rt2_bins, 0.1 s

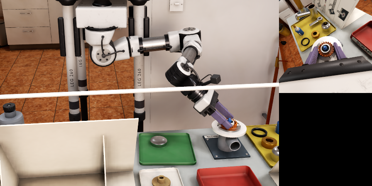R 630 433 107, 25 73 -63, 95 -33 0, 51. Camera 1633 124 663, -91 2 -41, 2 100 0

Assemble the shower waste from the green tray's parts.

0 128 128 128 128 128 128 89
